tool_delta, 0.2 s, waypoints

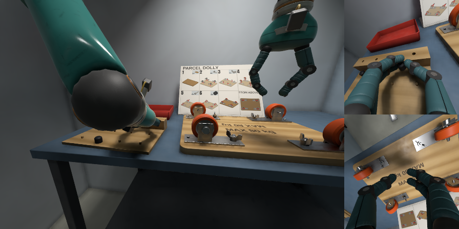R 245 11 284, 0 100 1, -86 -1 51, 22, tips 0 -20 146, 12 20 146, -12 19 146. L -88 104 356, -6 36 93, 93 37 -8, 5, tips 0 14 145, 12 -2 144, -12 -15 147. Base. Camera 157, 0 25 97, 100 0 0

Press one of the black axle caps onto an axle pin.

R537533498497492489499t500500500i500501500m500500500 L523517491483477502495t500496499i500500500m500507498 B500500500
